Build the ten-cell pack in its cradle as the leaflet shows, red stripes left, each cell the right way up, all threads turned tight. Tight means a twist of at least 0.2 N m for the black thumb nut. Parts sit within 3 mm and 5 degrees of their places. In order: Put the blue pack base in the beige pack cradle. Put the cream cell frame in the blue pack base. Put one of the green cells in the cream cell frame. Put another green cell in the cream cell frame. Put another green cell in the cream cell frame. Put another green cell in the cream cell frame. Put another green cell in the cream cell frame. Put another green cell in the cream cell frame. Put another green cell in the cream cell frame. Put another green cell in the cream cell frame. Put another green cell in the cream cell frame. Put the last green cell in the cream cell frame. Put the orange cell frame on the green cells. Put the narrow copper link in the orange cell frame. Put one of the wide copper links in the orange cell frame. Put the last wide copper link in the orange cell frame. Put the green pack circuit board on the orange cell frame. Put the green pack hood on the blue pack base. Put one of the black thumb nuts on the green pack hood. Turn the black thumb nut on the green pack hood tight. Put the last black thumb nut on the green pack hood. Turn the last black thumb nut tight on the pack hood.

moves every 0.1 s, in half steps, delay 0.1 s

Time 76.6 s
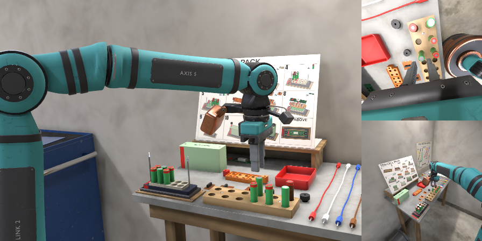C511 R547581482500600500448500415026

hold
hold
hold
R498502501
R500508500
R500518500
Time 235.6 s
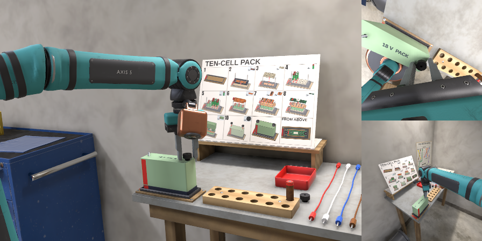C511 R501575502500600500598500518033

R499484498
R499466498
R501442497500498500500
R507428495500494500500
R524426491500482500500
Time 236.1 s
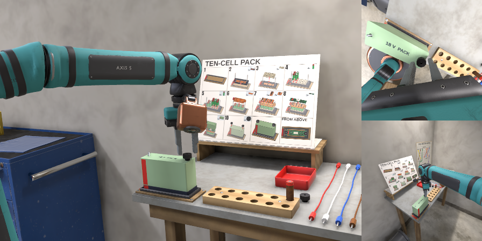C511 R501570502500600500598500518033

R546436485500468500500
R561450481500456500500
R571464478500450500500
R578474475500448500500
R584482473500448500500
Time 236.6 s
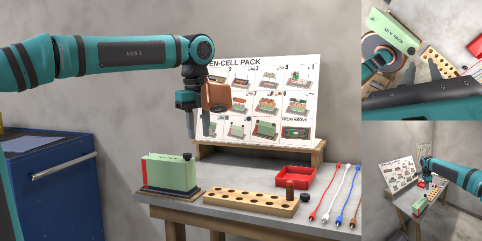C511 R513559498499600500590501545033

R591488468500448500500
R597494468501448497500
R602502466501446497500
R607506466499446498500
R607514466499446498500
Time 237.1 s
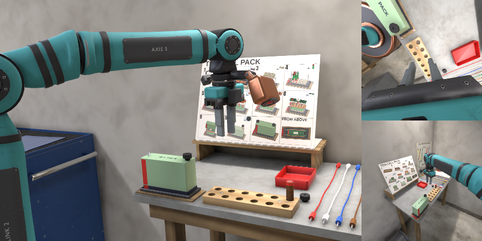C511 R532558493500600500568500574033

R607520466500448500500
R606526464500448500500
R606532464500448500503
R602540466499446498500
R597546468501446497500
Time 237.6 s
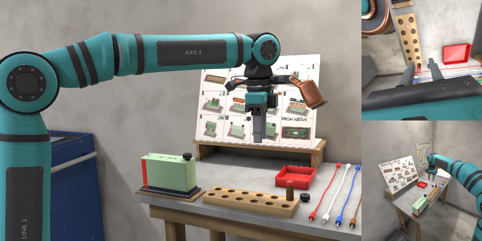C511 R553564486499600500537500593036

R589554471501446497500
R584564473501448497500
R578578475499450498500
R571594478500452500500
R556608483500460500500
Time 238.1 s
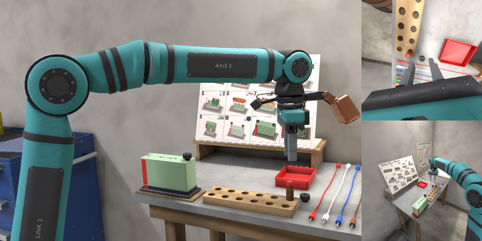C511 R569575482500600500505500600036

R540614487500470500500
R522598492
R509574495
R501542497
hold
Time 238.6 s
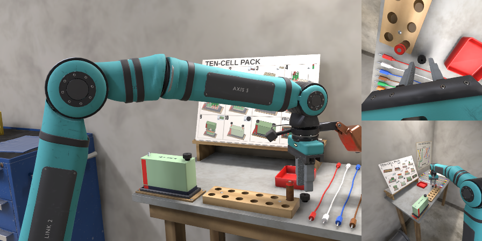C511 R576595480499600500489500599036

R498506501
hold
hold
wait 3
R500498500500506500500
R500500500500514500500
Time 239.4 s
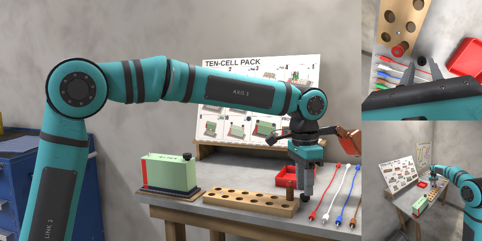C511 R576597480499600500490500599036

R500502500500526500500
R498502501500534500500
R498504501500538500500
R498504501499538498500
R500510500499528498500
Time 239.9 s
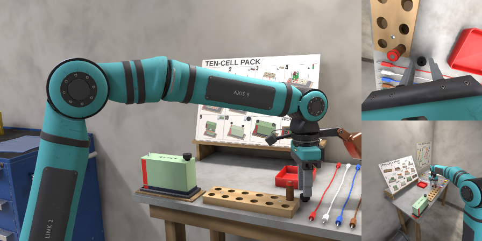C511 R576597480499600500508500600036

R497514499500518500500
R497520499500508500500
R497522499
hold
R498508501
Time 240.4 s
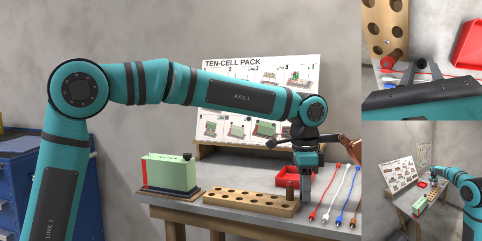C511 R576601480500600500518500598036

hold
hold
R498498501500500500482
hold
hold
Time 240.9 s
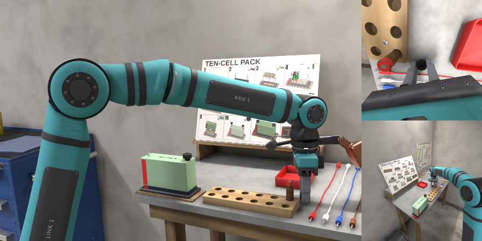C511 R576602480500600500518500598024

hold
hold
R499498498500500500490
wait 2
R497484499
R496466501
R489438504500494500500
R478418508500484500500
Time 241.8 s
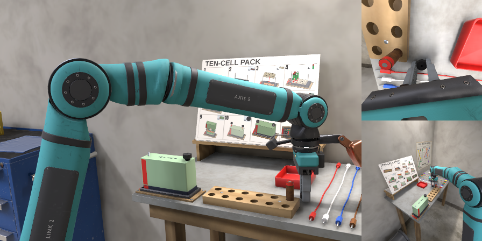C511 R576599480500600500518500598024

R463410514500472500500
R449410519500462500500
R440424523500454500500
R436436524500450500500
R433446525502448499500
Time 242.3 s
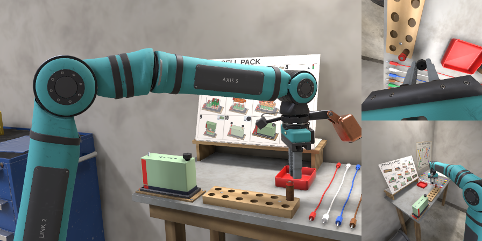C511 R569585482500600500500500600024

R430454524502448499500
R426458526502450499500
R425462528500450500500
R420464530500450500500
R418466531501448502500
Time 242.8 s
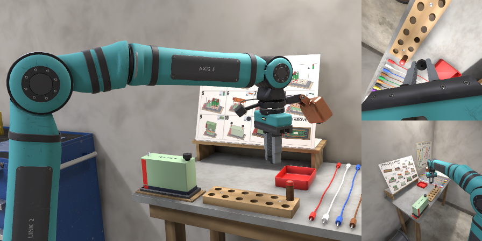C511 R554575488500600500462500593024

R414470532501448502500
R412472533501448502500
R408474535500448500500
R406476533500448500500
R404478534500448500500
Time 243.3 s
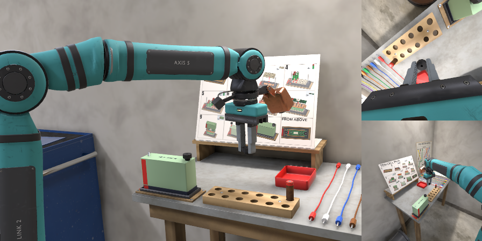C511 R538570494500600500432500573024

R404480534501448502500
R405484536501450502500
R405484536503450501500
R405488536503450501500
R404488534501448502500
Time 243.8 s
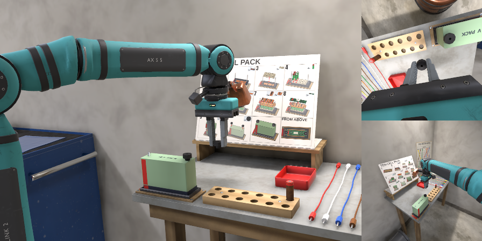C511 R519567501500600500411500546024

R406490533500448500500
R408492533500448500500
R412494533500448500500
R414496532501450502500
R418500531501450502500
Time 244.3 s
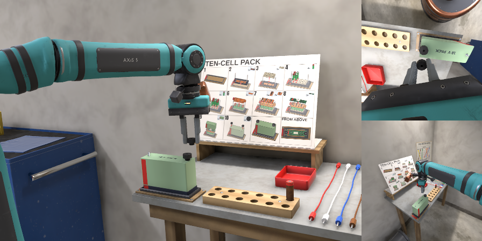C511 R503565507501600500401501515024

R420500530501450502500
R423500527503448501500
R426502526501448502500
R432504524501448502500
R434506523500450500500
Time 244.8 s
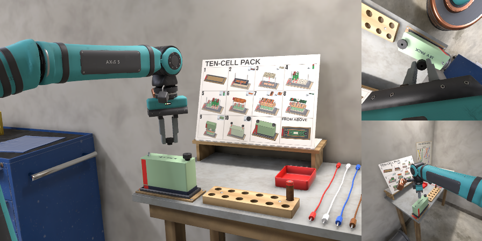C511 R487566513500600500402500480024

R434510523500450500500
R436512522501452502500
R447516518501460502500
R460518513501470502500
R475514507
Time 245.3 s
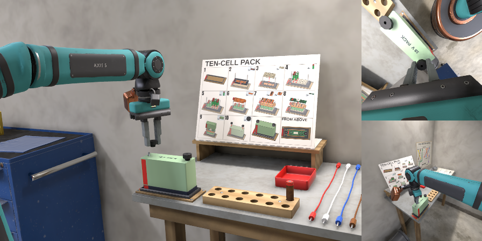C511 R475568518500600499414500449024

hold
hold
hold
hold
R499502498
R500504500502502499500
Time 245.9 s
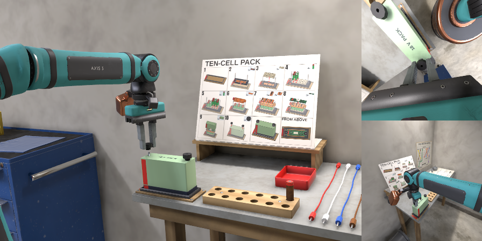C511 R472570519499600500418499443024

R500510500502514499500
R498512501500528500500
R497514499500540500500
R497512499500542500500
R499508498500532500500
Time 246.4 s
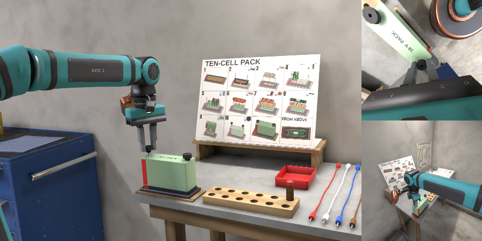C511 R472573519499600500409499458024

hold
hold
hold
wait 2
R497502499
R497506499
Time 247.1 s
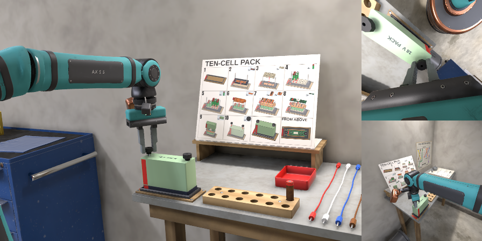C511 R472574519499600500406499465024

hold
R499502498500508500500
R499500498500544500500
R499500498500586500500
R499500498500620500500
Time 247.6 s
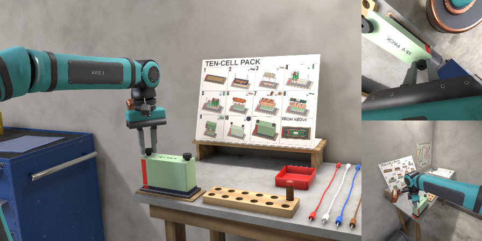C511 R472574519500600500405500470024

R499500498500636500500
R499500498500642500500
R497500499500644500500
R497500499500644500500
R497500499500644500500
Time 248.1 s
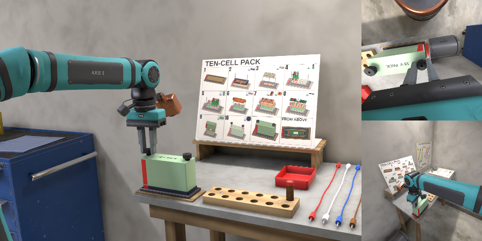C511 R472574519500600500416500554024

R499500498500644500500
R499500498500644500500
R499500498500644500500
R499500498500644500500
R499500498500644500500
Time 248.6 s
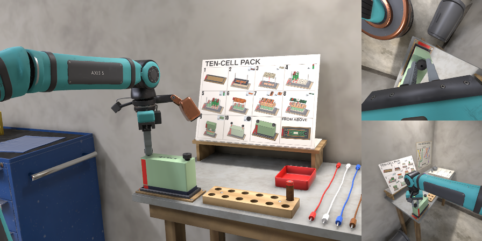C511 R472574519500600500498500600024

R499500498500644500500
R497500499500644500500
R497500499500644500500
R497500499500644500500
R499500498501644502500
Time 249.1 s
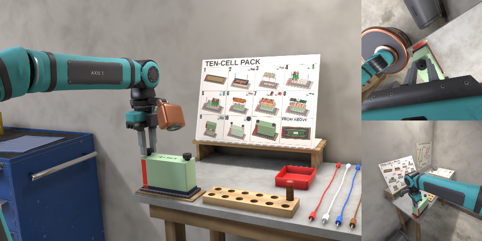C511 R472575519500600500587500549024

R499500498501644502500
R499500498500638500500
R499500498500600500500
R499500498500558500500
hold
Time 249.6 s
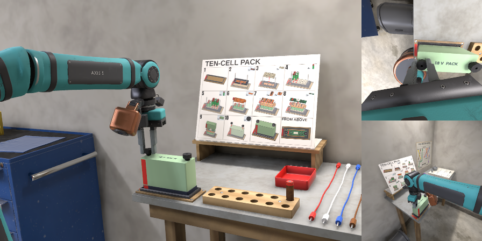C511 R472575519500600500593500464024

hold
hold
hold
R497500499500500500510
R497500499500500500507
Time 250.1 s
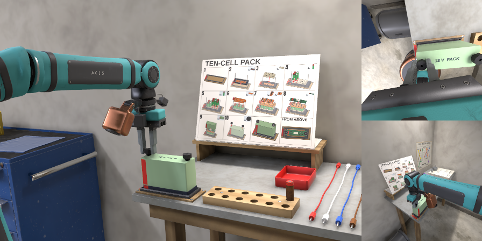C511 R472575519500600500591500458024

hold
hold
R499498498500492500500
R499498498500456500500
R499498498500414500500
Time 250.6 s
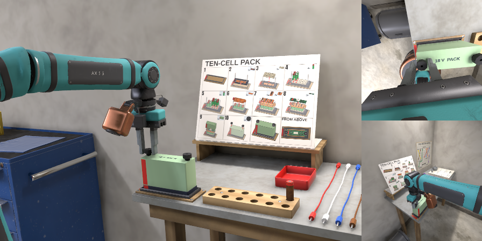C511 R472575519500600500592500460031

R499498498500380500500
R497498499500364500500
R497498499500360500500
R497496499500358500500
R499496498502358499500
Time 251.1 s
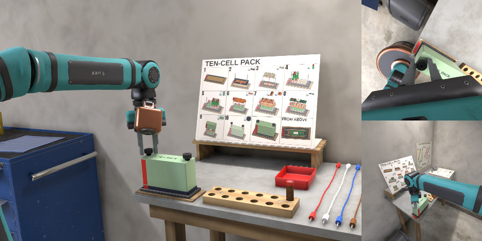C511 R472575519500600500595501530031

R499498498502356499500
R499498498502356499500
R497498499502358499500
R497498499500358500500
R497498499500358500500
